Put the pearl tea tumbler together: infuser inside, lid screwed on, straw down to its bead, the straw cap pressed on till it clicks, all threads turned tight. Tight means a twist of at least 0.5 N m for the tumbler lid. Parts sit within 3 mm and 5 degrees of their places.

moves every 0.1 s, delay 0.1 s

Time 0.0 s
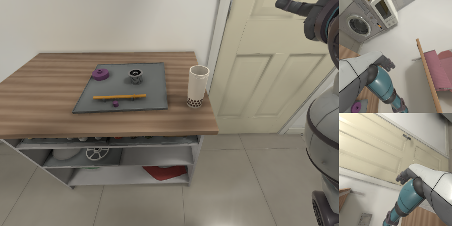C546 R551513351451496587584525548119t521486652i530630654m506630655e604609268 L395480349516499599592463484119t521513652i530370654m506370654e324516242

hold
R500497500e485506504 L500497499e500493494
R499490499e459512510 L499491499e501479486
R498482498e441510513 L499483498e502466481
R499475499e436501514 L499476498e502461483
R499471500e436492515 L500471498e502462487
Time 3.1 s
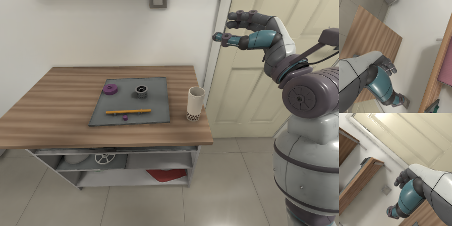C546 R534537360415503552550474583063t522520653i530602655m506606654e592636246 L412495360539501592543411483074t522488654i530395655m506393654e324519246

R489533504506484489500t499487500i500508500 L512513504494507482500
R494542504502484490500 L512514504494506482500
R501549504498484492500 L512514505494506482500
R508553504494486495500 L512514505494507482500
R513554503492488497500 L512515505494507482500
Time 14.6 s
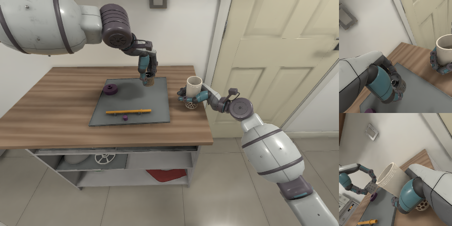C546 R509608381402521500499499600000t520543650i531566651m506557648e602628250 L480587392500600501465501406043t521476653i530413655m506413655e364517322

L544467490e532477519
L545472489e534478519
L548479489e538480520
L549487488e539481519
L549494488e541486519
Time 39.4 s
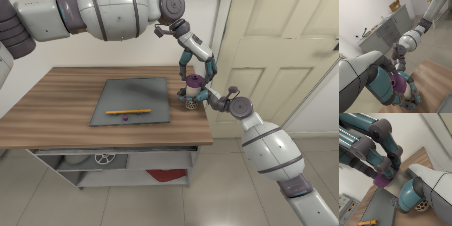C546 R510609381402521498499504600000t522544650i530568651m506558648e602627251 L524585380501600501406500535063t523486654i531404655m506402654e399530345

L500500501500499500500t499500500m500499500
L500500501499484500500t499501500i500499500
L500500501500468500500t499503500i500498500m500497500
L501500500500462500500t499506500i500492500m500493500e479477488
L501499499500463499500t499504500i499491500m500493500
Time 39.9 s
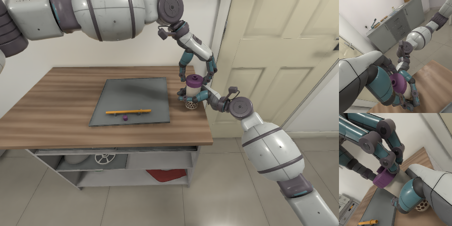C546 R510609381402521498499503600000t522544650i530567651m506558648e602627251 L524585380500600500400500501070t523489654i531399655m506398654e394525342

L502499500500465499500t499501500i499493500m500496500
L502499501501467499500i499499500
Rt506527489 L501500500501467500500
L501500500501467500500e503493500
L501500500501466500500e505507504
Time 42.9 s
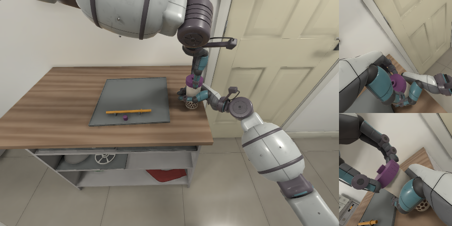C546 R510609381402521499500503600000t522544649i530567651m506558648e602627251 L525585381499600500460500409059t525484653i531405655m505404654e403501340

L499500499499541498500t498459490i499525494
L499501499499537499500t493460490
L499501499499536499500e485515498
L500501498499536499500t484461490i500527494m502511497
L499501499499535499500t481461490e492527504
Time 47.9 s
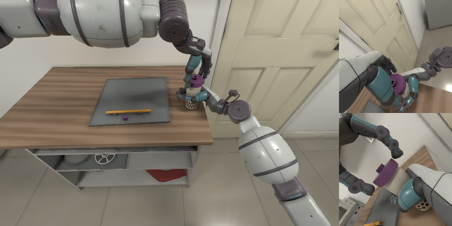C546 R508608381401512499499503600000t527549648i530568651m506558648e598631250 L525585380501600500429501430080t521492653i530392655m506392654e392523341

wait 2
L499500502499500500500t500497500i500502500m500503500
L498500503t500495500i500504500m500505500
L498500502499500501500i500504500
Lt500495500i500504500m500505500
L500500500500500500500t500496500i500504500m500505500
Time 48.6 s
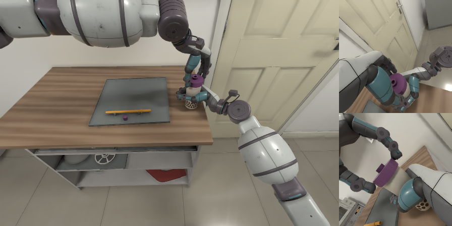C546 R508608381401512499499503600000t528549648i530568651m506558648e598631250 L524585381500600499428499430071t521488653i530396655m506397654e392523341

Rt505522491 Lt500496500i500505500m500505500
Lt500501500i500505500m500505500
Li500505500m500499500
Lt500493500m500501500
L500500500500501500500t502476497i500512498m500506499
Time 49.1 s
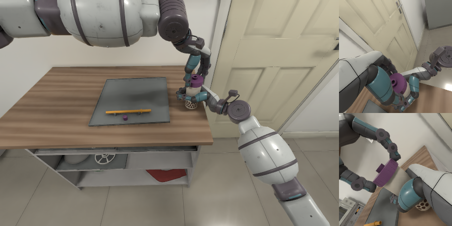C546 R508608381401512499499503600000t528549648i530568651m506558648e598631250 L524585381501600499428500430066t521487653i530401655m506401654e392523341

L500500500500507500500t503462493i500521496m500512498
L500500500500513500500t503461491i499524495m500513497
L500499500500516499500t502460491i499527495m501515497
L500499500500516499500
L501499500500511499500t497461491
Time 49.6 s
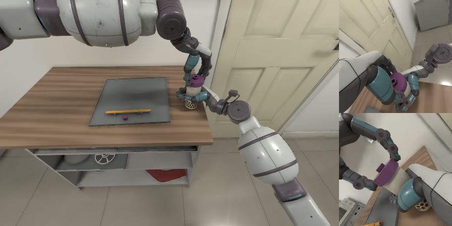C546 R508608381401512500500503600000t529549648i530568650m506558648e598631249 L524585381500600499419500441060t526482653i529401655m505403654e390525341

L501499499t494460490
hold
Lt492460490
Rt505521492 L500499499500503500500
L500500499500505500500t491460490i501527495
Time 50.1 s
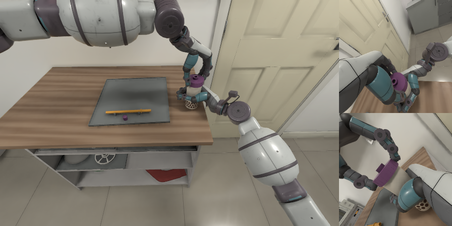C546 R508608381401512501501502600000t529549648i530568650m506558648e598631249 L524585381501600499415500448059t528482653i529402655m505404654e390526341

L500500499500506500500
L500500499500506499500t489460490
hold
hold
Lt487460490
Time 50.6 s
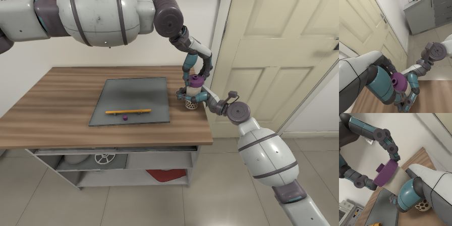C546 R508608381401512502502502600000t530549648i530567650m506558648e598631248 L524585381501600499413500451059t528482653i529402655m505404654e390526341

L501500499500502500500t491470494i501521497m502509498e502496500
L501500500500496500500t496490499i500507499m501503499
L501500500500491500500t501500500i499500500m500501500
L500500500500494500500t501500500i499499500m500499500
L500500500t502500500i500499500
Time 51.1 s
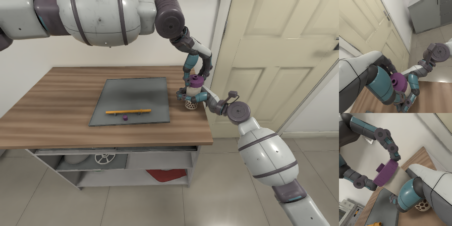C546 R508608381401512500501502600000t530549648i530567650m506558648e598631249 L524585381500600498418499443063t527485654i529401655m504403654e391524341

R500500501500498500500 Lt502500500i500499500m500499500
L500499500t501502500i500497500m500497500
L500494500500501500500t499506500i500493500m500493500
L499488500500503500500t496507500i501492500m501491500
L496479499501504499500t495504500i501496500m501495500
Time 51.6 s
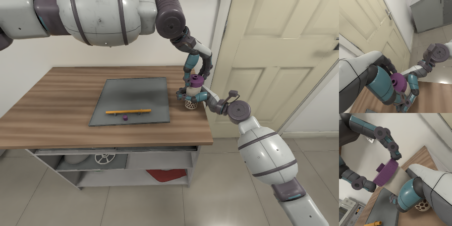C546 R508608381401512499499502600000t530549648i530567650m506558648e598631250 L524584381500600498417499444072t528489654i529395655m504397654e390524340

L491473497501503498500t495500500i501500500e489492493
R499501499501500500500 L482478494502495498500i500503500e480490488
L475488491504487497500i500501500m501502500
R499501499501500500500 L471496489505483496500t499495500i500503500m501505500
R499501500501500500500 L470499489505482496500t499492500i500506500m500508500
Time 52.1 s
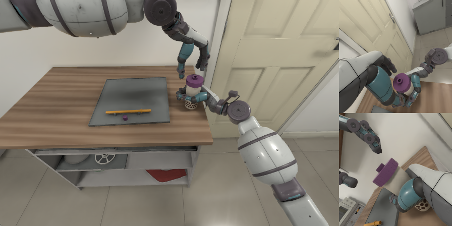C546 R508608381401512499499501600000t530549648i530567650m506558648e597631249 L516574378504600504422506437075t522490654i530394655m506395654e379521334

R499501500501500500500 L471501489504482497500t500490500i500510500m500510500
L472505489504482497500t500490500i500511500m500511500
L472510489504482497500t500491500i500511500m500511500
R500501500 L471515490505482497500t500491500i500511500m500511500
L471521490505482497500t500490500i500511500m500507500e484512488
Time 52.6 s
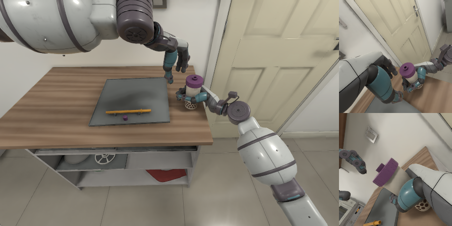C546 R508608381401512499499500600000t530549648i530567650m506558648e597632249 L501577373509599514448516416047t522476654i530408655m506410655e366526326

L472525489504482497500t500490500i500506500m500505500e485511489
L473527489504482497500t500496500i500505500m500504500
L473530489504482497500i500501500m500501500
L472530490505482497500t500493498i500506499m500503499
L472530490505482498500t500498500i500501500m500501500
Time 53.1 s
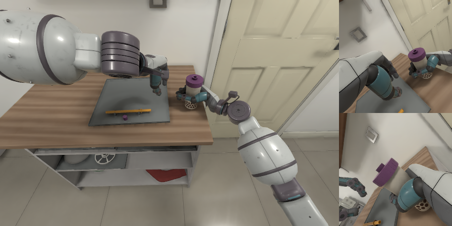C546 R508608380401513499499500600000t530549648i530567650m506558648e597631249 L487589368510596524479526406030t522467654i530417655m506417655e359534320

L473529490504483498500t500495499i500504499m500502500e496514497
L476527491504484498500t500502500i500499500m500500501e498513499
L482520493503488498500i500499500e501509500
L489513495502492499500
L495507498
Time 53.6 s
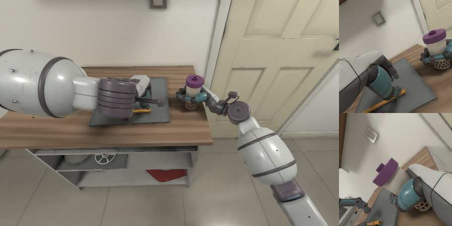C546 R508608381401512499499500600000t530549648i530567650m506558648e597632249 L475602364508594534505533406025t522465653i530420654m506419655e358540319

Lm500500499
hold
hold
L501503502497500501500
L501507504493500502500
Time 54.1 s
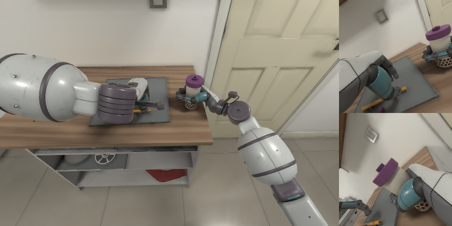C546 R508608381401513499499500600000t530549648i530567650m506558648e597631249 L474603364506594533507532406026t522465653i530419654m506419654e358541320

L502512506488500504500
L502515508484500505500
L502516507486500504500
L502515505490500502500t500499500i500501500m500501500
L501514502495500501500t500496500i500504500m500504500e504500504
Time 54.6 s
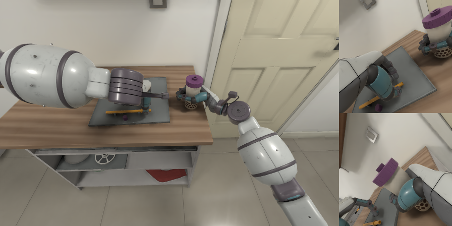C546 R508608381401513499499500600000t530549648i530567650m506558648e597631249 L475611366500599511505511401026t522465653i530419654m506419654e362540323

L500512501e504500503
L500507500i500504500m500504500
Lt500497500i500504500m500504500
Lt500497500i500504500m500504500
Lt500497500i500505500m500504500
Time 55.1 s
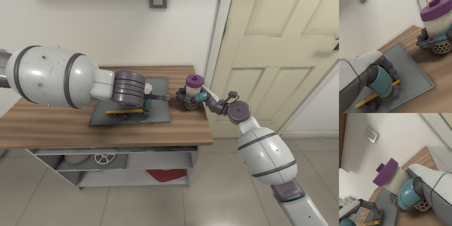C546 R508608381401513499499500600000t530549648i530567650m506558648e597631249 L475614366500599510505510401014t522460653i530426655m506425654e363540324

Lt499497500i500505500m500504500
Lt499497500i500505500m500504500
Lt500497500i501500500m500499500
Lt500501500i500502499m500501500
Lt501493498i500506498m500503499
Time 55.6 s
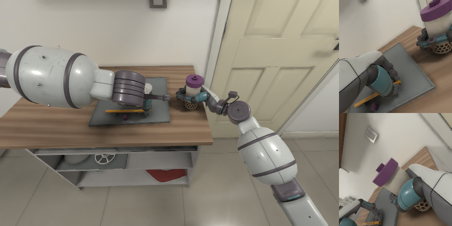C546 R508608380401513499499500600000t530549648i530567650m506558648e597631249 L475614366500599510505510401009t521457653i530429655m506428654e363540324

Lt501486495i499512496m500506498
Lt502480493i499515495m500507497
L500495500
L500488500
L500476500
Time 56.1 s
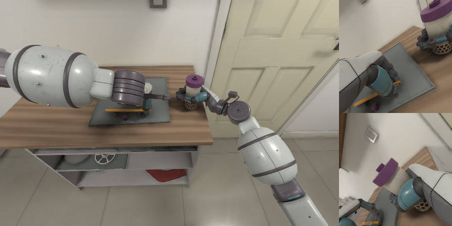C546 R508608380401513499499500600000t530549648i530567650m506558648e597631249 L475612366500599510505510401005t521456652i529431655m506429654e363539323

L501467500499500499500
L506460502498502495500e493485493
L511459504497503491500e491485491
L516462505496505487500
L519466506495506484500
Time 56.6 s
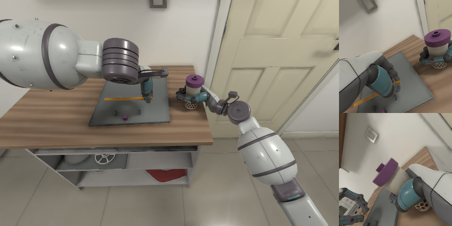C546 R508609381401513499499500600000t530549648i530567650m506558648e597632249 L479593367511599506502506400005t521456652i529431655m505429654e359534320

L520468507494506482500
L520468507494506482500
L520469507495506482500
L521470507495506481500e492498493
L521470507495506481500e494497494
